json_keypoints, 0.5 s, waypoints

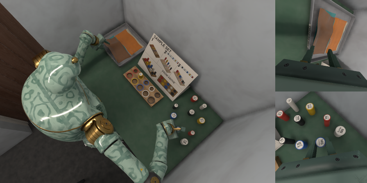R 416 -490 98, 49 -30 -82, -50 -87 2, 29. L 445 313 140, 52 -3 -85, 85 -8 52, 45. Base. Camera 149 -416 1164, 21 26 -94, 76 -66 -1
{"right": {"points": [357.6, -454.3, 196.9, 428.2, -468.9, 98.0, 404.1, -511.2, 98.9]}, "left": {"points": [383.1, 316.9, 242.1, 472.9, 310.6, 156.4, 417.7, 315.5, 122.7]}, "base": [0.0, 0.0, 0.000]}

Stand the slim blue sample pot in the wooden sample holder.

{"right": {"points": [370.2, -396.7, 220.2, 440.3, -413.0, 121.6, 418.2, -452.1, 122.6]}, "left": {"points": [383.7, 316.4, 242.5, 473.0, 310.5, 156.2, 417.6, 315.6, 122.9]}, "base": [-0.1, 0.0, 0.000]}
